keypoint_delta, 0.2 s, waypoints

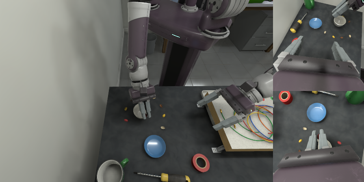R 38 491 245, 18 81 -56, -95 -1 -32, 11. L 263 425 213, -74 64 -21, -17 12 98, 94. Camera 1379, 0 80 60, 100 0 0

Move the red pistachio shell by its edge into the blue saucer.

R526511457482488477489489487 L500500499500501501500501501
